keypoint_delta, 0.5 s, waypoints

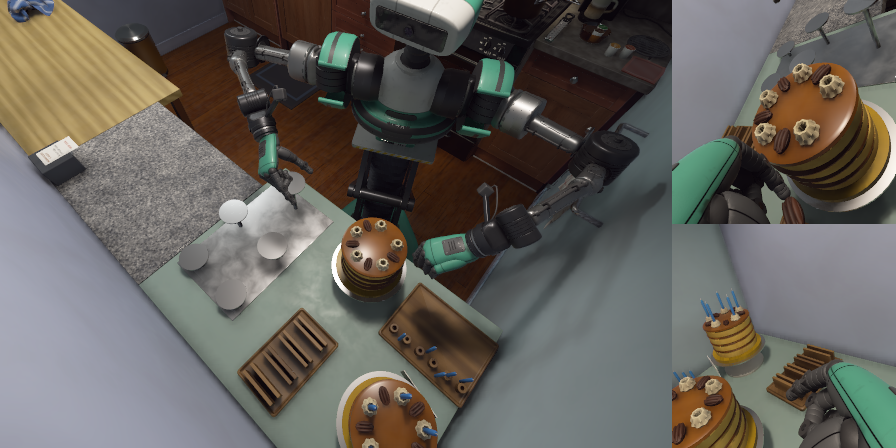R -79 610 458, 70 65 -29, -35 -3 -94, 60, tips 15 -5 124, 15 98 125, 6 44 74, -10 40 66, -22 39 60. L 228 672 278, 0 100 -2, 100 0 4, 16, tips 15 -26 124, 16 -70 125, 6 -44 67, -10 -41 60, -22 -40 54. Base. Camera 887, 1 87 50, 100 -1 0

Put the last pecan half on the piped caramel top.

R500500500498500496501500504t500500500m500500499r500500499l500500500 L442454563484500509518501495t501495499i501505499m500500500r500500500l500500500 B500500500
